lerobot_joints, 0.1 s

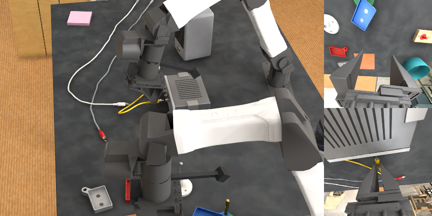R joints 18 27 88 52 92 8, 438 -175 41, 22 3 -98, -18 98 -1, 10. L joints 1 25 75 80 90 2, 399 291 115, 0 0 -100, -2 100 0, 75. Camera 459 974 1023, -3 -75 -66, -100 3 1
{"right_j1.pos": 18.4, "right_j2.pos": 27.1, "right_j3.pos": 88.3, "right_j4.pos": 52.1, "right_j5.pos": 92.3, "right_j6.pos": 7.6, "right_grip.pos": 13, "left_j1.pos": 1.1, "left_j2.pos": 25.2, "left_j3.pos": 75.2, "left_j4.pos": 79.8, "left_j5.pos": 89.9, "left_j6.pos": 2.3, "left_grip.pos": 100}

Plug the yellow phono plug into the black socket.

{"right_j1.pos": 18.4, "right_j2.pos": 27.0, "right_j3.pos": 88.7, "right_j4.pos": 52.1, "right_j5.pos": 92.3, "right_j6.pos": 7.4, "right_grip.pos": 0, "left_j1.pos": 1.1, "left_j2.pos": 25.2, "left_j3.pos": 75.2, "left_j4.pos": 79.8, "left_j5.pos": 89.9, "left_j6.pos": 2.3, "left_grip.pos": 100}
